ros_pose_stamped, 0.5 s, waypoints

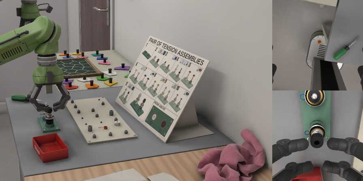R 388 -211 68, 0 -7 -100, 100 3 0, 23, tips 19 -19 131, 18 20 131, -18 15 131, -18 -15 131. L 369 198 201, -1 0 -100, 20 -98 0, 126, tips 18 74 147, 18 -74 147, -18 -74 147, -18 74 147. Base. Camera 261 -1535 587, 28 90 -32, 96 -29 2
right_pose: {position: {x: 0.3880, y: -0.2109, z: 0.0679}, orientation: {x: 0.697, y: 0.716, z: -0.025, w: 0.025}}
right_gripper: {position: 0.0230}
right_thumb: {thumb_x: 0.0185, thumb_y: -0.0187, thumb_z: 0.1307}
right_index: {index_x: 0.0184, index_y: 0.0203, index_z: 0.1308}
right_middle: {middle_x: -0.0184, middle_y: 0.0145, middle_z: 0.1308}
right_ring: {ring_x: -0.0184, ring_y: -0.0146, ring_z: 0.1307}
left_pose: {position: {x: 0.3691, y: 0.1978, z: 0.2012}, orientation: {x: -0.995, y: -0.102, z: 0.002, w: 0.001}}
left_gripper: {position: 0.1261}
left_thumb: {thumb_x: 0.0184, thumb_y: 0.0740, thumb_z: 0.1466}
left_index: {index_x: 0.0184, index_y: -0.0741, index_z: 0.1465}
left_middle: {middle_x: -0.0184, middle_y: -0.0741, middle_z: 0.1465}
left_ring: {ring_x: -0.0184, ring_y: 0.0741, ring_z: 0.1465}
base: {forward: 0.0000, left: 0.0000, turn_left: 0.000}

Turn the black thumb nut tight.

right_pose: {position: {x: 0.4041, y: -0.2006, z: 0.0676}, orientation: {x: 0.225, y: 0.974, z: -0.010, w: 0.033}}
right_gripper: {position: 0.0200}
right_thumb: {thumb_x: 0.0185, thumb_y: -0.0181, thumb_z: 0.1307}
right_index: {index_x: 0.0184, index_y: 0.0178, index_z: 0.1308}
right_middle: {middle_x: -0.0184, middle_y: 0.0179, middle_z: 0.1308}
right_ring: {ring_x: -0.0184, ring_y: -0.0181, ring_z: 0.1307}
left_pose: {position: {x: 0.3690, y: 0.1982, z: 0.2009}, orientation: {x: -0.995, y: -0.099, z: 0.002, w: 0.001}}
base: {forward: 0.0002, left: 0.0002, turn_left: 0.000}
